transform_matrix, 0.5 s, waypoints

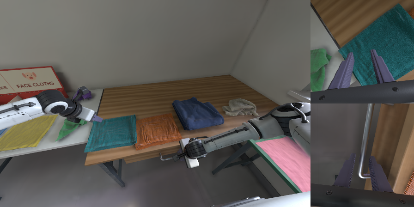R 376 -227 700, 28 0 -96, 96 1 28, 33. L 580 226 926, 47 -8 -88, -46 -87 -16, 40. Base. Head -12 42. Camera 152 -17 1369, 73 -15 -67, -21 -98 0
right matrix: -0.009 0.961 0.277 0.376 1.000 0.010 -0.003 -0.227 -0.006 0.277 -0.961 0.700; gripper: 0.033
left matrix: 0.756 -0.460 0.465 0.580 -0.480 -0.873 -0.082 0.226 0.444 -0.162 -0.881 0.926; gripper: 0.040
base: 0.000 0.000 0.000
head: -0.208 0.732

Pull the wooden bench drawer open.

right matrix: -0.009 0.963 0.271 0.379 1.000 0.009 0.000 -0.227 -0.002 0.271 -0.963 0.691; gripper: 0.000
left matrix: 0.756 -0.460 0.466 0.580 -0.480 -0.873 -0.082 0.225 0.444 -0.162 -0.881 0.926
head: -0.206 0.731
